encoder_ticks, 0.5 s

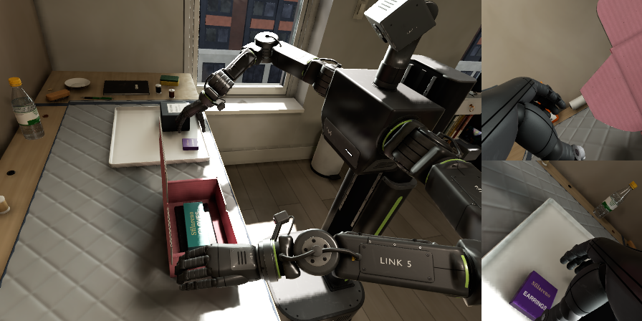R joints 104 67 -116 114 55 -55 65, 531 -296 81, 0 0 -100, 100 -7 0, 75, tips 13 -5 105, 18 83 105, 3 83 105, -11 84 102, -23 82 89. L joints 114 74 -123 105 37 -16 75, 610 326 189, 49 -29 -82, -86 0 -51, 53, tips 12 -6 105, 18 -72 105, 3 -72 105, -10 -73 102, -23 -74 92. Torso joints 636. Base. Camera 672 596 644, -29 -74 -60, -95 27 13
3231,2810,723,3342,2676,1427,2784,75,13,-5,105,18,83,105,3,83,105,-11,84,102,-23,82,89,3339,2891,648,3239,2473,1865,2905,53,12,-6,105,18,-72,105,3,-72,105,-10,-73,102,-23,-74,92,636,0,0,2048

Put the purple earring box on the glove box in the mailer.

3141,2783,712,3303,2584,1487,2847,69,13,-2,105,18,78,105,3,79,105,-11,81,102,-23,78,90,3338,2891,649,3239,2472,1865,2906,53,13,-7,105,18,-73,105,3,-72,105,-10,-73,102,-23,-74,92,636,0,0,2048
